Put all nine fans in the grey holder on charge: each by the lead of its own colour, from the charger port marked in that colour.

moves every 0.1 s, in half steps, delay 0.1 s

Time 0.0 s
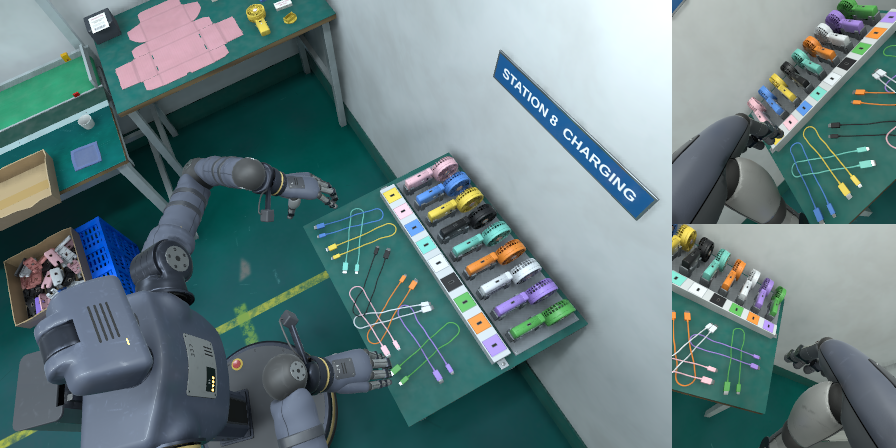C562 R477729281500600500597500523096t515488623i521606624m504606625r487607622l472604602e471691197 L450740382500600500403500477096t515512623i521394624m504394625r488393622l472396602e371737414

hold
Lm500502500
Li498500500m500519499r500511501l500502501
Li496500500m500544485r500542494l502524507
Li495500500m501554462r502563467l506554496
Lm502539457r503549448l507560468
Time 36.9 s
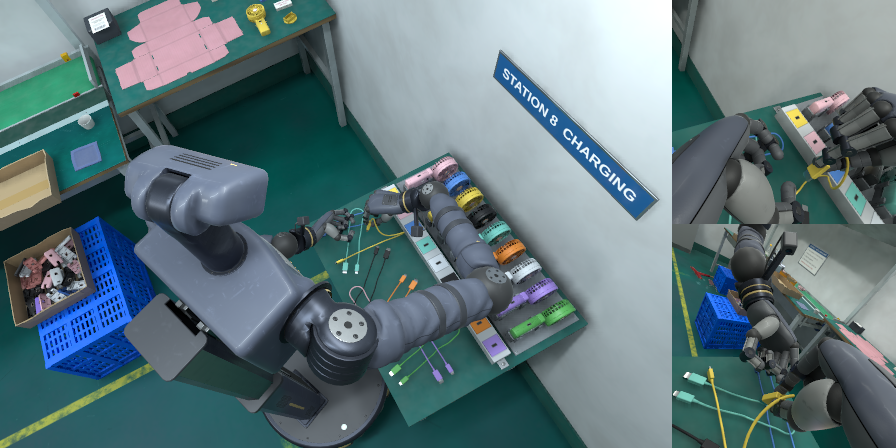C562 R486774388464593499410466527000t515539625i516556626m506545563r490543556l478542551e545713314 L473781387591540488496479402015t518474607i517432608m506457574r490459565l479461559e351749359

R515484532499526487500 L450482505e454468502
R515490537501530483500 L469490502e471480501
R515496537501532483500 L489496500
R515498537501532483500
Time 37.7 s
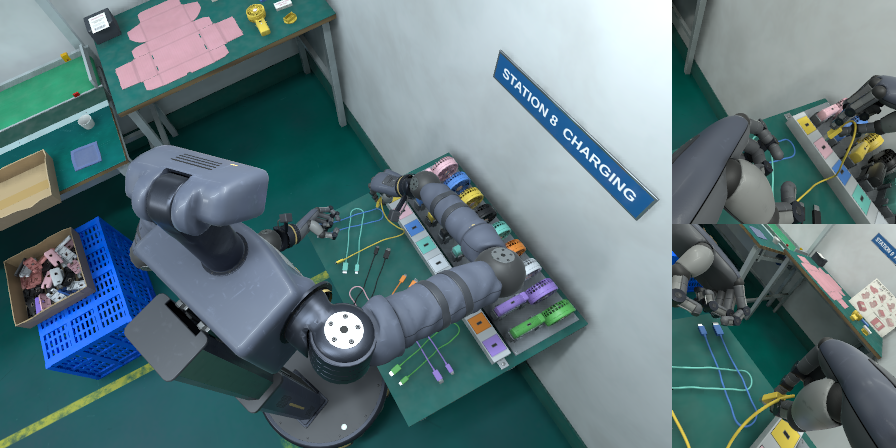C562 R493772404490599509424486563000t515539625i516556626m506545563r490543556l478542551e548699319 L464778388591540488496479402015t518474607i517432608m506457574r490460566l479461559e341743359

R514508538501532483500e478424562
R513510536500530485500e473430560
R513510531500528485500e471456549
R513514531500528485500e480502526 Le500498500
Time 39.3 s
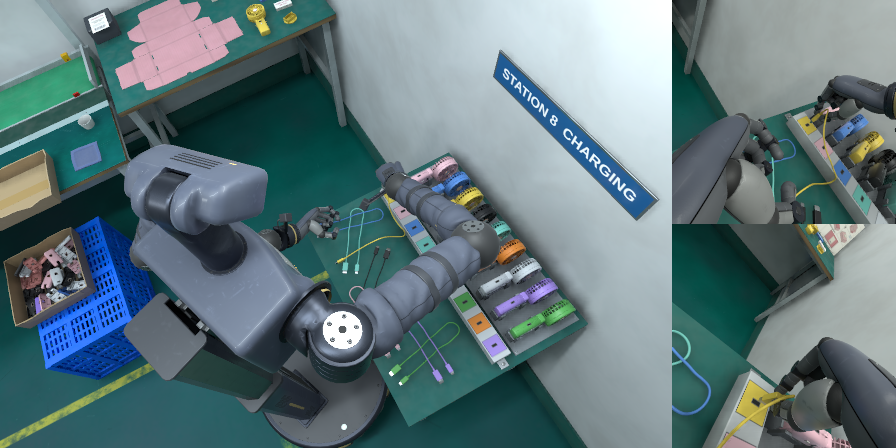C562 R502785421519597514460494592000t515539625i516556626m506545563r490543556l478542551e539699333 L464778388591540488496479402015t518474607i517432608m506457574r490460566l479461559e341743359

R499512497
hold
hold
R500500500
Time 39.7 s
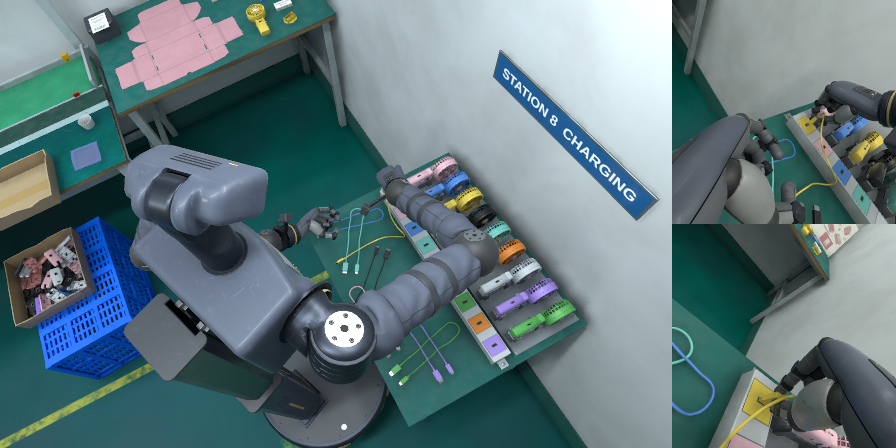C562 R502787421519597516461492592000t515539625i516556626m506545563r490543556l478542551e539704330 L464778388591540488496479402015t518474607i517432608m506457574r490460566l479461559e341743359

hold
R502500501
R500502504501502498500
R502506505
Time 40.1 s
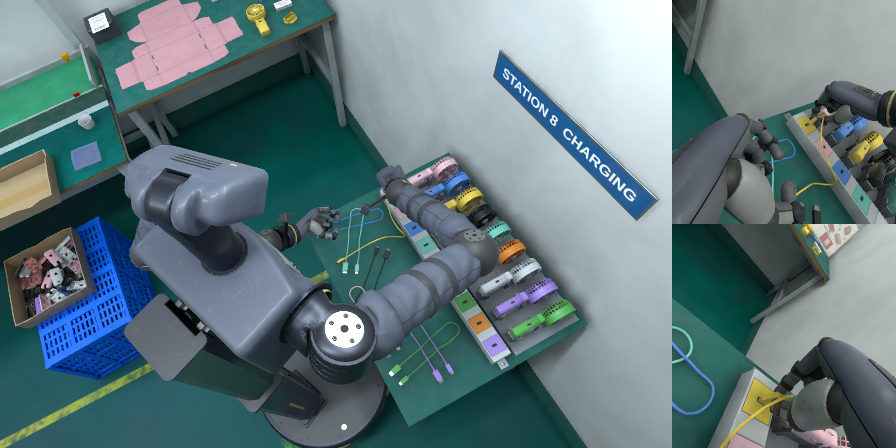C562 R503787421519597516461492592000t515539625i516556626m506545563r490543556l478542551e539704330 L464778388591540488496479402015t518474607i517432608m506457574r490460566l479461559e341743359

R502510505
R502510501
R500510496
R500510496
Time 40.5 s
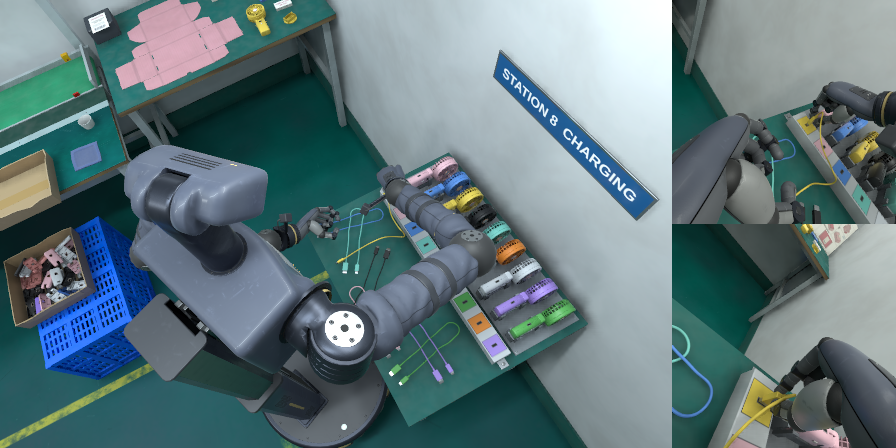C562 R503789422519597517462492592000t514539625i516556626m506545563r490543556l478542551e538705331 L464778388591540488496479402015t518474607i517432608m506457574r490460566l479461559e341743359

hold
hold
hold
R503506497500504500500t503524490i504475489l500500501
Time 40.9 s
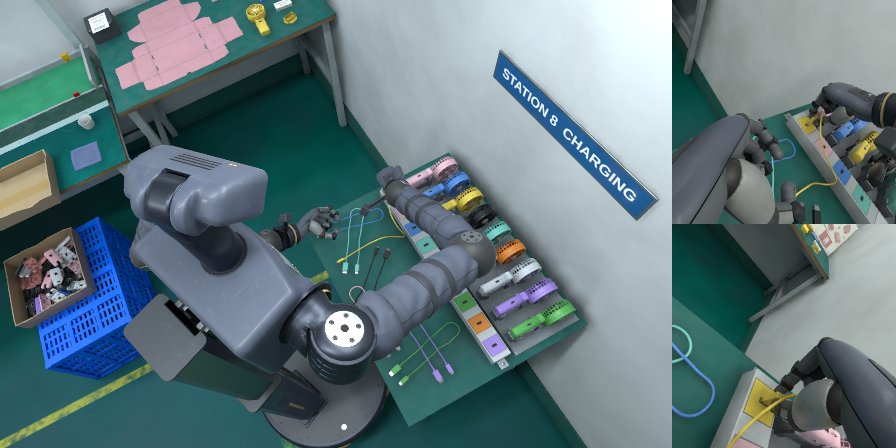C562 R502789422519597517462492592000t514539625i516556626m506545563r490543556l478542551e538706331 L464778388591540488496479402015t518474607i517432608m506457574r490460566l479461559e341743359

R503506497500506500500t505534483i507466481
R502510496499508502500i507465480
R502514494499508502500t505534482l501500500
R505516493498506499500
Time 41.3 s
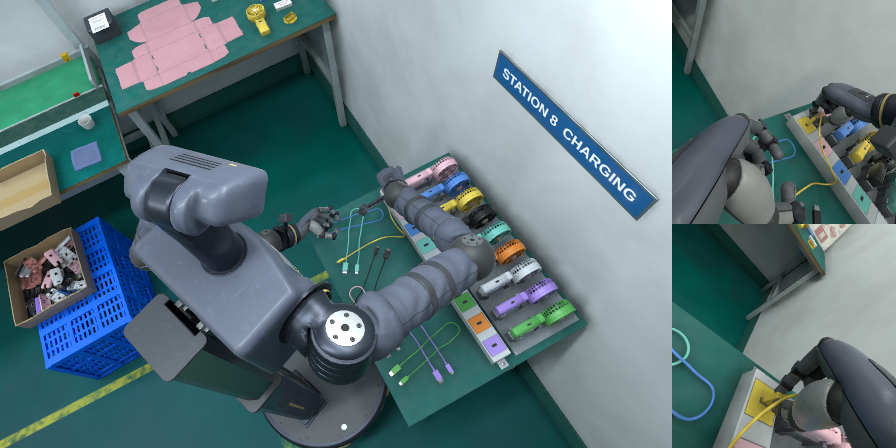C562 R502789421519597517466491593000t513540624i516556626m506545563r490543556l478542552e538707330 L464778388591540488496479402015t518474607i517432608m506457574r490460566l479461559e341743359

R505518493
R505520493
R508524492
R508526492
